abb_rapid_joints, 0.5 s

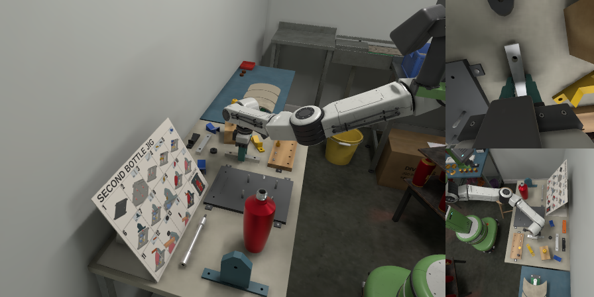R joints -20 64 89 55 -68 -76 -38, 886 -140 15, 0 0 -100, 1 -100 0, 26. Torso joints 496. Base. Camera 687 931 797, 21 -80 -57, -96 -29 4
MoveAbsJ [-19.9,63.7,89.1,55.3,-67.5,-76.0,-38.4], vmax, fine, tool0;
g_MoveTo 26.4;
Set_torso [495.7];
Set_base [0.0,0.0,0.0];

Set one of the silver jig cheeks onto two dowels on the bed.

MoveAbsJ [-21.5,64.8,88.9,58.8,-67.7,-78.2,-39.8], vmax, fine, tool0;
g_MoveTo 0.0;
